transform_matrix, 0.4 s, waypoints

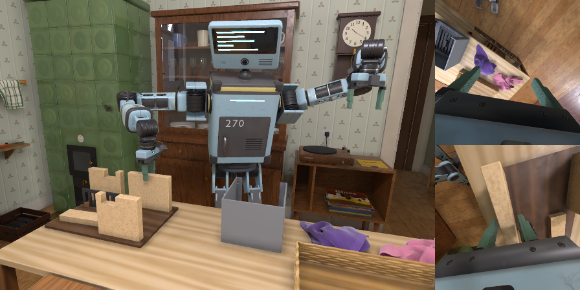R 313 -453 160, -1 0 -100, 92 -39 -1, 44. L 437 397 476, 0 0 -100, 0 100 0, 110. Base. Camera 1394 -277 543, -97 10 -22, 10 99 2
right matrix: 0.386 0.923 -0.007 0.313 0.923 -0.386 -0.002 -0.453 -0.005 -0.006 -1.000 0.160; gripper: 0.044
left matrix: -1.000 0.000 -0.002 0.437 0.000 1.000 -0.003 0.397 0.002 -0.003 -1.000 0.476; gripper: 0.110
base: 0.000 0.000 0.000

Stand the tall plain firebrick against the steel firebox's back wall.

right matrix: 0.398 0.917 -0.006 0.312 0.917 -0.398 0.004 -0.453 0.001 -0.007 -1.000 0.156; gripper: 0.000
left matrix: -1.000 0.000 0.000 0.438 0.000 1.000 0.000 0.397 0.000 0.000 -1.000 0.476
